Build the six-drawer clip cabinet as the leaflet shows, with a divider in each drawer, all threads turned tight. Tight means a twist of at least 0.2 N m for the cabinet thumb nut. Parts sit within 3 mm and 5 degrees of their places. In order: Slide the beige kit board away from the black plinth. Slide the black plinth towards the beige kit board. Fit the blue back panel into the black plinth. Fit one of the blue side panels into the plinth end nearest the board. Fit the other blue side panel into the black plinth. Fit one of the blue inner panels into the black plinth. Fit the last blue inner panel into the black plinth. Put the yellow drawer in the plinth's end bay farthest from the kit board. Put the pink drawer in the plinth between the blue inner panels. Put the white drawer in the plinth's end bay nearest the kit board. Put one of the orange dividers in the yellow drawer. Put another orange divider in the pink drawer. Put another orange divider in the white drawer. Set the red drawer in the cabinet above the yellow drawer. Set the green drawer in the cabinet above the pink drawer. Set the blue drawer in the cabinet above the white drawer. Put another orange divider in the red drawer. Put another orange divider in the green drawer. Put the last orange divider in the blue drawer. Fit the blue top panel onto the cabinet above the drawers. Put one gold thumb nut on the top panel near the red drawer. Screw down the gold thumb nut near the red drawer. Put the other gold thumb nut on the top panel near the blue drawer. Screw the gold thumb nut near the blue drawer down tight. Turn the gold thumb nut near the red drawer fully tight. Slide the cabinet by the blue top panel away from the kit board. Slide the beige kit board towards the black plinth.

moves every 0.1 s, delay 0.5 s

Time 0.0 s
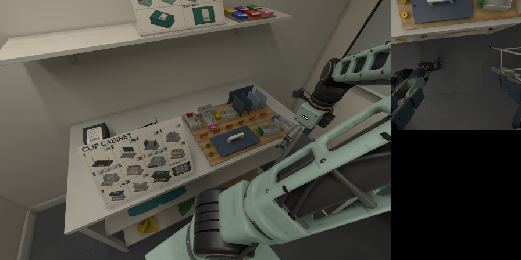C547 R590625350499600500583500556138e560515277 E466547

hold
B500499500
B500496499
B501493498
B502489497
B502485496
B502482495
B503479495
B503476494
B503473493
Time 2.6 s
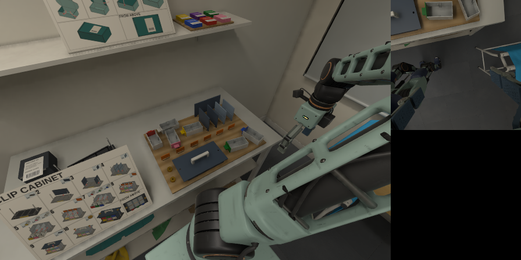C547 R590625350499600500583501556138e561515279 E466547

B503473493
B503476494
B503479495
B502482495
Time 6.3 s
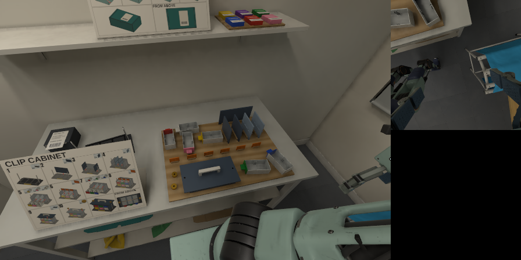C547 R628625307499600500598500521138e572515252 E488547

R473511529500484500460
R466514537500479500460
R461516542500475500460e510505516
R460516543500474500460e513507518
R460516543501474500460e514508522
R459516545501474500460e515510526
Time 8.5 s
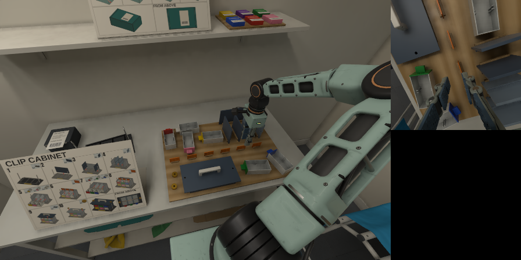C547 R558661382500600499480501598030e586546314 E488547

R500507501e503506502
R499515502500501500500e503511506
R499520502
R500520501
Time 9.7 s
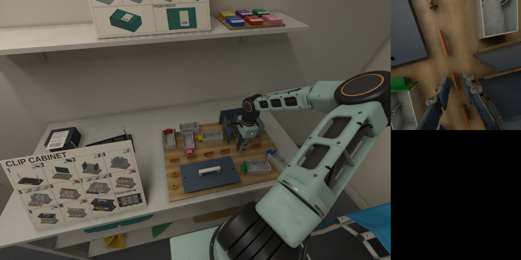C547 R557678384500600500479500598030e587555320 E488547

hold
hold
hold
hold
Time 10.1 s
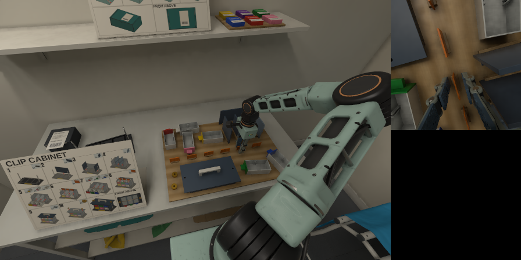C547 R557678384500600500479500598028e587555320 E488547

hold
R503499501
R506499502
R513499503
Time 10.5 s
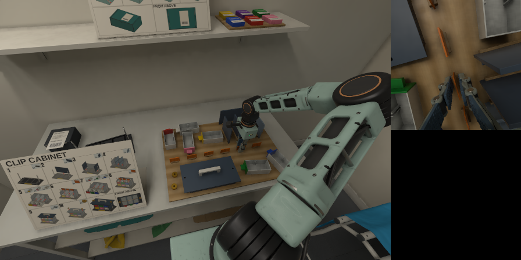C547 R557679384500600500479500598016e587555320 E488547

R520499505
R529499507501500499500
R531499506e509505492
R532499506501500498500e509506492
R531499506e507505494
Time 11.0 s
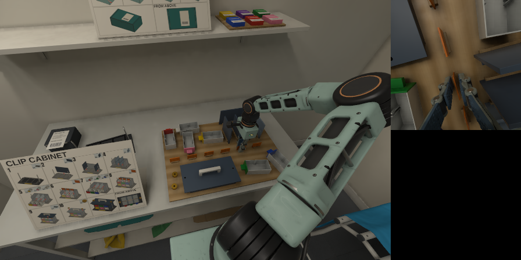C547 R558679384499600499479500598016e589556320 E488547

R532499506
R532499506
R532499506501500497500
R531499506
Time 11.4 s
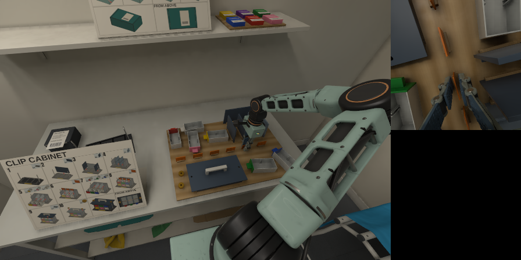C547 R567678386498600500478500597015e592558317 E488547

R529499505
R526499504
R520499503
R516499503
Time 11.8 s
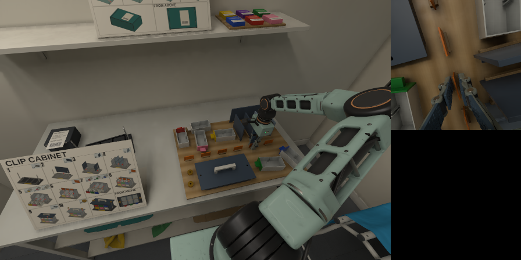C547 R577678388498600500477500597015e595561316 E488547

R513499502
hold
hold
R514499502
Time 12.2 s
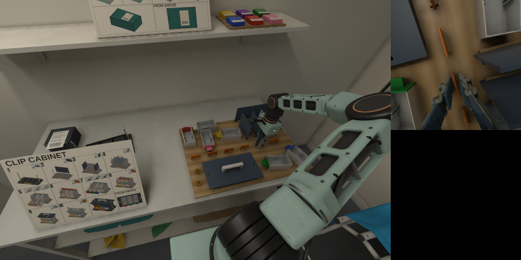C547 R585678390498600500476500597015e596563315 E488547

R518499503501500498500
R522499504
R524499504e504506498
R529499505e505508498
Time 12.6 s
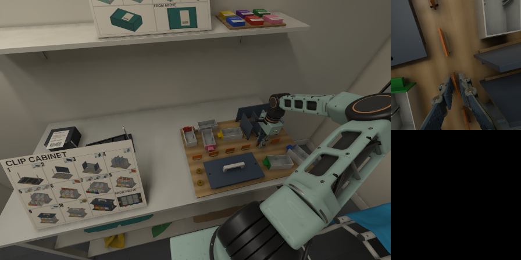C547 R585678390498600500476500597015e596563315 E488547

R532499505e504507499
R534499506500500497500e503508499
R534499506
R535499506
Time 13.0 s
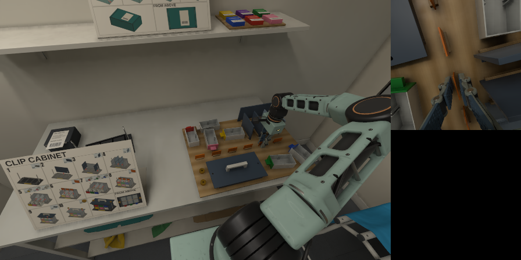C547 R591678391498600500476500597015e597565314 E488547

R533499505
R530499505501501497500
R526499504
R521499503
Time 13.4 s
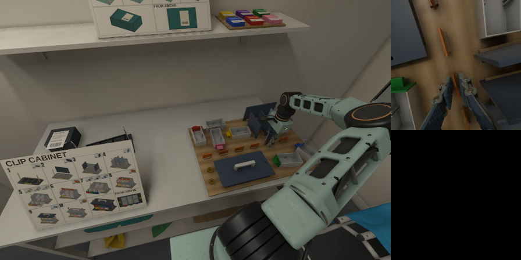C547 R602679394498600499474500597015e599570314 E488547

R518499502501501497500
hold
hold
hold
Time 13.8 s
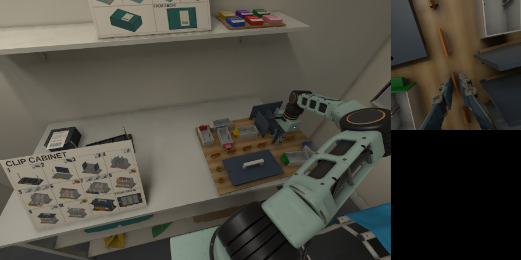C547 R609679395498600499474500597015e599574316 E488547

R504499500500501499514
R501500500500500500500
R500500500
hold
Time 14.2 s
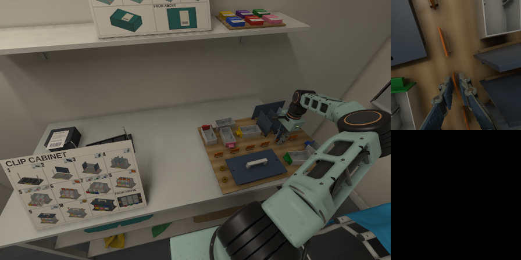C547 R612679396498600500474500597015e599575316 E488547

hold
hold
R500488500
R500474500
R500458500e499479493
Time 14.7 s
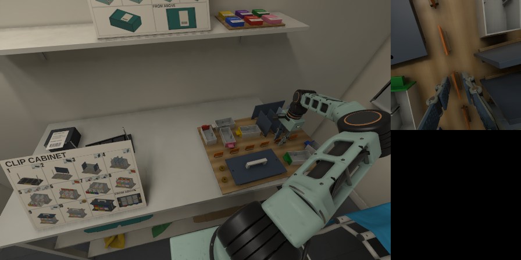C547 R612679396498600500474500597030e599575316 E488547

R499449499500501500514e498475491
R492442500500503500500e494469492
R482443500500505501500e491467494
R463460500499510501500e488469496
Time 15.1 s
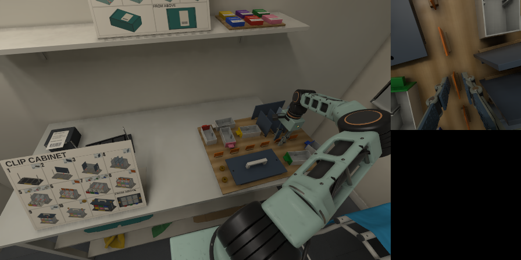C547 R612673396498600500474500597030e598572315 E488547

R446477500499515500500e485470499
R436492500499517500500e483475503
R435497500500518500500e481478506
R435499500500518501500
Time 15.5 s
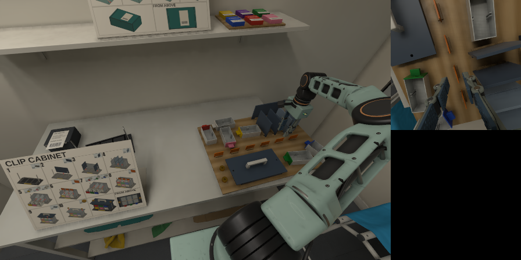C547 R608650396498600500478499598044e596558311 E488547

R436499500500518501500
R436499500500518501500
R434498501500519501500e474487514
R436498500500518501500e474490515
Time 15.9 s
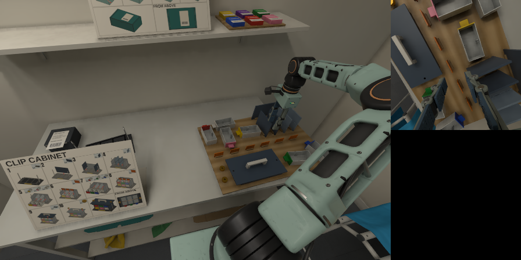C547 R586643396499600500499500600044e589547312 E488547

R436499500500518501500e471490516
R435499500500518501500e468491517
R435499500500518501500e467493517
R435498500500518501500e465495517
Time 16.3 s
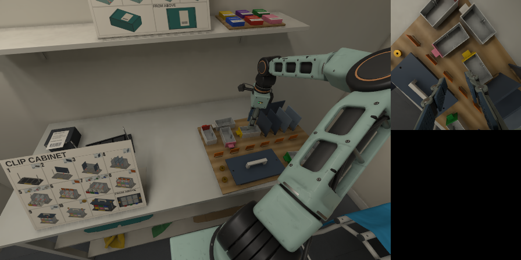C547 R558643396499600501526500597044e578539317 E488547

R436498500500518500500e464497517
R436498500500518501500
R434498500500519501500
R435498500500519501500
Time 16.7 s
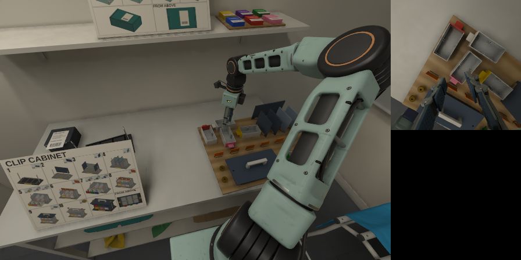C547 R526642396498600501554500584044e564535324 E488547

R434498500500518501500e458506514
R435499500500518500500e459509513
R434499500500518501500e456511512
R434499500501519501500e455512510
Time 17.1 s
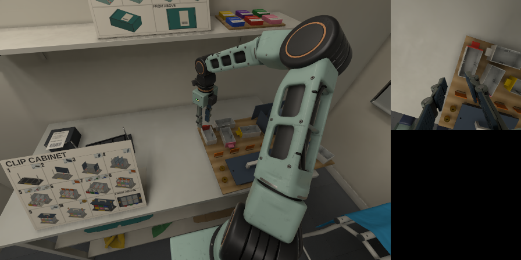C547 R502642396498600501573501569044e547534331 E488547

R434498500501519501500
R435498500501518501500
R434498500500518501500
R434499500500518501500
